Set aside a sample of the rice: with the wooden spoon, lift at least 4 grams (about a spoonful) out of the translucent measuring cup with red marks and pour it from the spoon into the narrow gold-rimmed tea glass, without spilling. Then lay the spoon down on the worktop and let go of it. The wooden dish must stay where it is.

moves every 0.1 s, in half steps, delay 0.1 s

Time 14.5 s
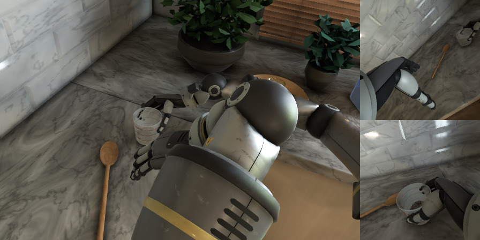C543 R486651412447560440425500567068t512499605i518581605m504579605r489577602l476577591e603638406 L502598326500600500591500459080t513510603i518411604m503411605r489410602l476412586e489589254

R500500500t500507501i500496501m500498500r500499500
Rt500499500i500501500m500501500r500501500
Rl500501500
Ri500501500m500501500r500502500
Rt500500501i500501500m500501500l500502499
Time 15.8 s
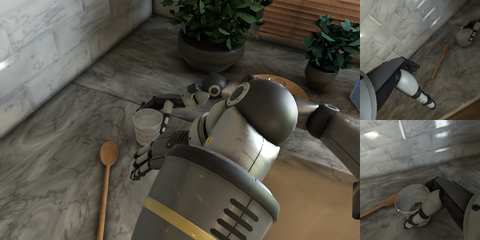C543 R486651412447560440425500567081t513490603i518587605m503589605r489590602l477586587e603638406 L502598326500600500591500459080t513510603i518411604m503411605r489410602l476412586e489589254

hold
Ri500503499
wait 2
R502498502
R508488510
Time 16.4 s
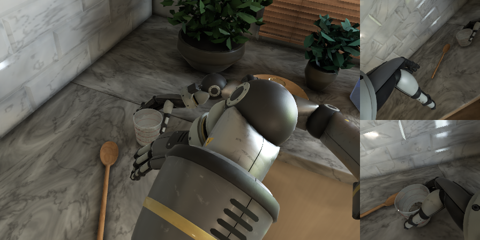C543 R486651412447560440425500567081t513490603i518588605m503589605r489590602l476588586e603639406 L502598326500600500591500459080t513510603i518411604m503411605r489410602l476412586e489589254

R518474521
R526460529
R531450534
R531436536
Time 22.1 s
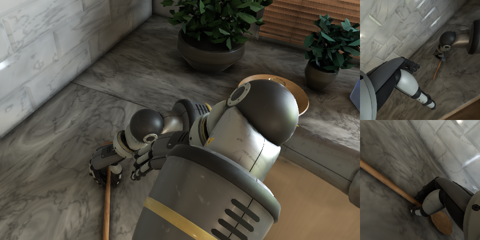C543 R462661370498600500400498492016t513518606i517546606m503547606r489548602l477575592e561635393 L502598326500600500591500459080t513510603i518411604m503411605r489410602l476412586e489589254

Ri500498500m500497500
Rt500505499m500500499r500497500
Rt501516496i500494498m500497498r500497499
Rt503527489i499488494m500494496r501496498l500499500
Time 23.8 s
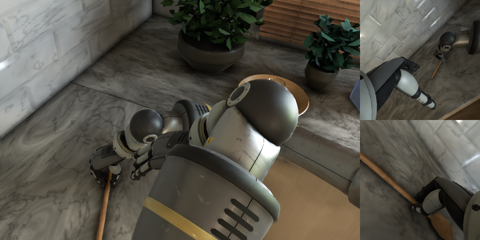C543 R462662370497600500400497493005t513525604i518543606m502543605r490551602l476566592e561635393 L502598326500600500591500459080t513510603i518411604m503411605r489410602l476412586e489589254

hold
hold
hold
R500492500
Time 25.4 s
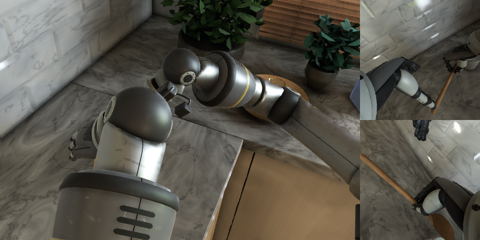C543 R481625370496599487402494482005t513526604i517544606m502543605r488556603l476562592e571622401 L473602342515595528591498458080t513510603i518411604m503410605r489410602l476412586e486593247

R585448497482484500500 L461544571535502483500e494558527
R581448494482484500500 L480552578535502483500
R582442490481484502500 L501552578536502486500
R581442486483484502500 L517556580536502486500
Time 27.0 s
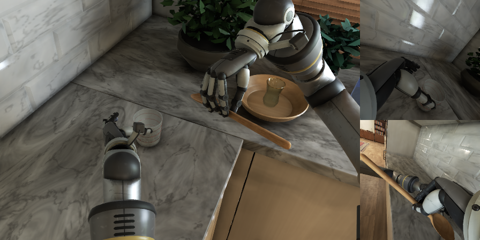C543 R525594362500590456410480460005t513526604i517544606m502543605r488556603l476562592e596617409 L476635394544540580588500452080t513510603i518411604m503410605r489410602l476412586e494635272

L502504502
L508522512
L515542524
L521552535e520514527
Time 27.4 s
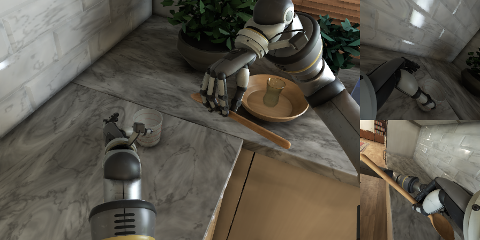C543 R525594363500590456410480460005t513526604i517544606m502543605r488556603l476562592e596617409 L477637395544540580588500452080t513510603i518411604m503410605r489410602l476412586e495636273

L522554540502500498500e520500531
L523542542e519490535
L522532540e518486537
L517522535e515484532
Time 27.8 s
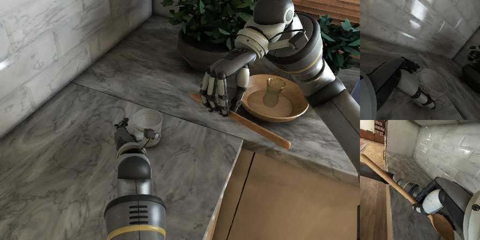C543 R525594363500590456410480460005t513526604i517544606m502543605r488556603l476562592e596617409 L483648405545538581587500451080t513510603i518411604m503410605r489410602l476412586e500636282

L513514525e513482525
L507506514
hold
hold
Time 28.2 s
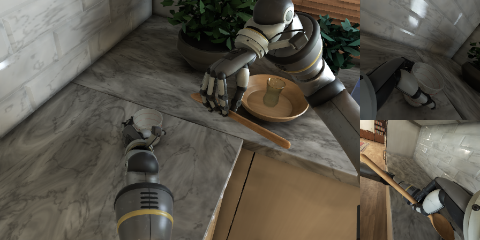C543 R525594363500590456410480460005t513526604i517544606m502543605r488556603l476562592e596617409 L485651410545538581587500452080t513510603i518411604m503410605r489410602l476412586e502634286

R498500500
Lt500499501i500502501m500502500r500502500l500501501
Lt500495501i500505501m500505500r500505500l500504502
Lt500492501i500508501m500508500r500508500l500506503
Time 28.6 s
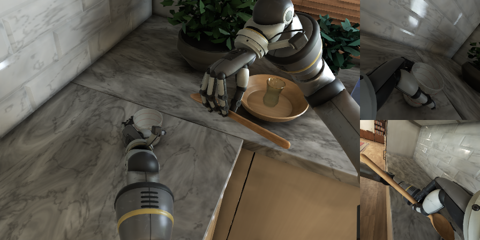C543 R525594363500590456410480460005t513526604i517544606m502543605r488556603l476562592e596617409 L485651410545539581587500452080t513510603i518411604m503411605r489410602l476412586e502634286

Lt500492501i500506500m500505500r500505500l500507503
Lt500494500i500505500m500505500r500505500l500504502
Lt500494501i500502501m500501500r500506500l500500501
Lt500483501i500510502m500504500l500501501
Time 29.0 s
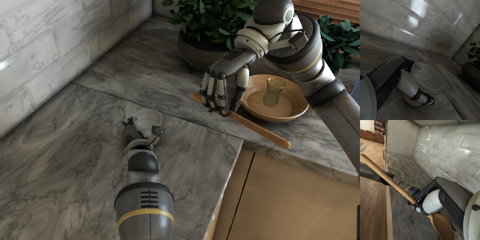C543 R525594363500590456410480460005t513526604i517544606m502543605r488556603l476562592e596617409 L485651410545539581587500452072t513503604i518418605m503418605r490417602l477419589e502634286

Lt501471500i500516502m500507500l500502501
Lt501470499i499518501r500505500
Lt502470498i499520501m500508500l500502501
Lt502471498l500502501
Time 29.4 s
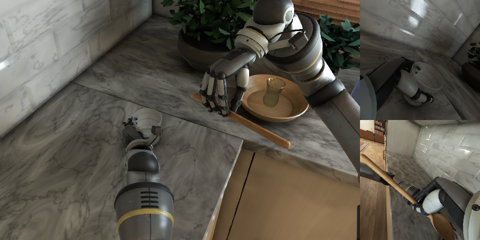C543 R525594363500590456410480460005t513526604i517544606m502543605r488556603l476562592e596617409 L485651410545539581587500452068t513500605i518418605m503419605r490421602l477421590e502634286

Lt502472498i500519501r500505500
L502498500t501473499i500518501
L502486500t501474499i500517501m500507500e494484499
L500468500t501476499i500515501m500506500e488468497
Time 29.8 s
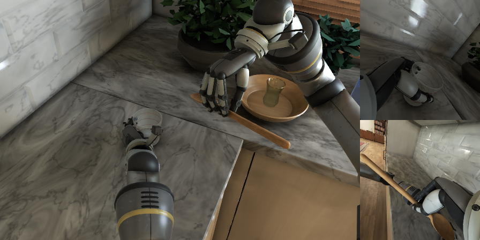C543 R525594363500590456410480460005t513526604i517544606m502543605r488556603l476562592e596617409 L485651410545539581588500452068t513500605i517419605m503420605r489422602l477423591e502634286

L498450500e488462497
R500500498 L500440498500502502500t501477500e489462495
R498498491500498500500 L502426492507504506500t500479500e485454486
R496496483 L503422486514504511500t500480500i500513501m500505500e481462477
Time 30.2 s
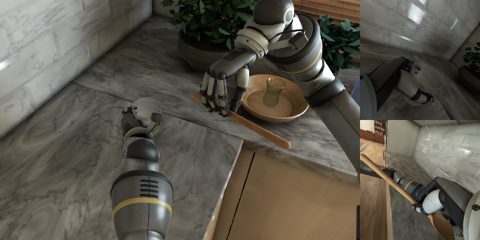C543 R525594362500590456410480460005t513526604i517544606m502543605r488556603l476562592e596617409 L485639409545539581587501451068t513500605i517419605m503420605r489422602l477423591e500626285

R495494476500498498500 L503436478519506517500t500481500
R494496474500496498500 L506458475524508520500m500504500
R490496473498496498500 L502470474526508522500t500482500
R491494469498496498500 L504474472526510522500i500512501
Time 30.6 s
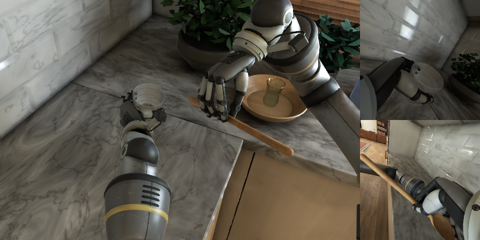C543 R523593356502590456411482458005t513526604i517544606m502543605r488556603l476562592e591616408 L486626404544531584582524448068t513500604i517419605m503420605r489423602l477423591e495627277

R493492466500496498500 L506474473528510523500t500483501i500511501r500503500
R492492463501496496500 L504476472528510523500t500484501m500503500
R489492460501496496500 L502476472526508522500t500485501i500509501
R487490458500496498500 L504474472526508520500i500510501
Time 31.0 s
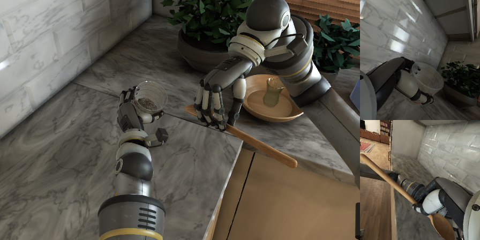C543 R522592349506590456412484455005t513526604i517544606m502543605r488556603l476562592e586615407 L487620399546522586574545449069t513501604i517419605m503420605r489423602l477423591e494632273

R489490457498496498500 L504476472528510521500t500482501i500511501
R489492458499494496500e470484489 L504474474528510523500
R489492460e470484489 L504476474526508522500
R488490462500496498500e468488487 L504476474526508522500t500481500i500512501m501504500r501504501
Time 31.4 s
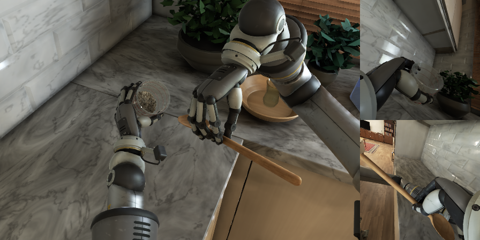C543 R519590340510589456413486452005t513526604i517544606m502543605r488556603l476562592e578612404 L488614393549512587561566456069t512501605i517419605m503420605r489423602l477423591e493636270

R484492472500494498500 L504476474528510523500t501479500i500513501
R479492485498496498500 L504474474528510523500
R479496503498498498500 L504476474526508522500r500503500
R482498516 L501476476524508520500t500481500i499512501m500504500r500502500
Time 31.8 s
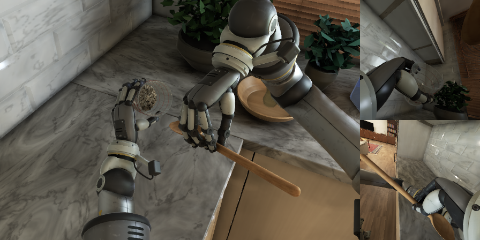C543 R515588336513589456415487449005t513526604i517544606m502543605r488556603l476562592e570610401 L489608386553502585543585470068t513500605i518419605m504420605r490423602l477423591e493636268

R487500522 L503478478522508519500
R489500520 L504478481521508517500t500483501
R492500519 L502484484517506514500t500484501i500511501
R492500517 L501488488512504511500t500485501m500503500
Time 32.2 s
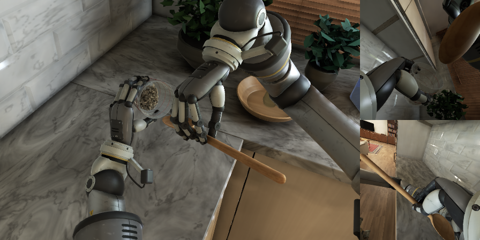C543 R512588339513589456415487449005t513526604i517544606m502543605r488556603l476562592e570610401 L489604382558497582532593481068t513501605i517419605m504420605r490422602l477423591e493635269

Lt500483501
L500498498502502500500t500481500m500504500
Li500512501
Lt500480500
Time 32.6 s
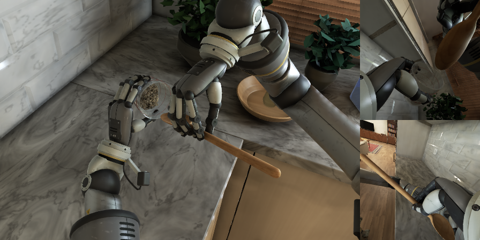C543 R512588341513589456415487449005t513526604i517544606m502543605r488556603l476562592e570610401 L489602380559496580528595484068t513501605i518419605m504420605r490422602l477423591e493634270

Lt500482500
Lt500484501i500510501
hold
Lt500486501i500509501m500503500
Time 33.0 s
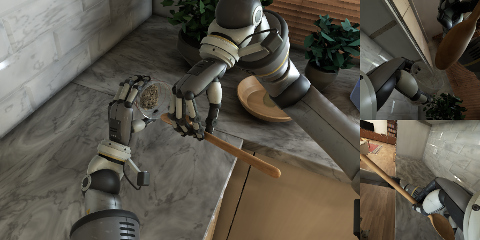C543 R512588341513589456415487449005t513526604i517544606m502543605r488556603l476562592e570610401 L489603380559496580528595484068t513501604i518419605m504420605r490422602l477423591e493634270

Li500510501r500502500
Lt500484501i500511501
R497502505500500498500 L502498500502498500500t501483501
R488508518499500496500 L503496503507498504500t501482501
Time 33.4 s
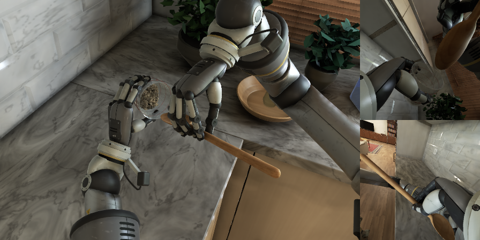C543 R512588341513589456415487449005t513526604i517544606m502543605r488556603l476562592e570610401 L489602380559496581528595484069t513501605i518419605m504420605r490422602l477423591e493634270

R481514530495500495500 L503496505511498507500
R476516544491500494500 L503498503511498507500i499512501m500504500
R472512551489500493500 L503496497511500507500t500481500
R470506551491500494500 L501494496511500507500r500503500
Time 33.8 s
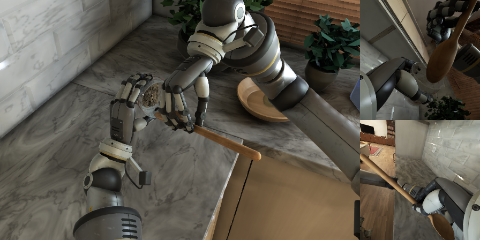C543 R506591350517586451414489450005t513526604i517544606m502543605r488556603l476562592e570613401 L490602381558492581524597493068t513501605i517419605m503420605r490422602l477423591e495636273

R472502549493500496500 L500496498509500506500
R476502544 L502498498507500504500
R479502538 Lt500483501
R480502532502500500500 L500500498503500503500t500485501i500510501m500503500
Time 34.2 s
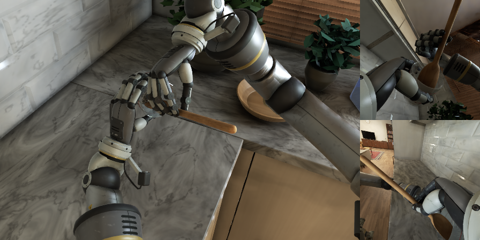C543 R501592359519583448414488450005t513526604i517544606m502543605r488556603l476562592e568613400 L490601380559489580521598498068t513500604i517419605m503420605r489422602l477423591e496636275

R486504524507500504500 L500498498503500503500
R497512505515500507500 L502498500t500484501i500511501
R504516493518500510500 Lt500482501
R507518489520500511500e518500510
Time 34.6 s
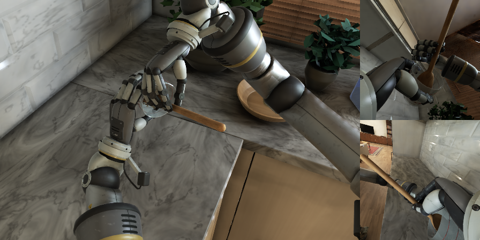C543 R499593363516588455415489449005t513526604i517544606m502543605r488556603l476562592e567612400 L490601380559489580520598500069t512501604i517419605m503420605r489423602l477423591e496636275

R506520491522500511500
R506520493522500513500 Lt501481500i500512501m500504500
R504518493520500513500 Lt502480500
R504518493518500510500 Li500513501
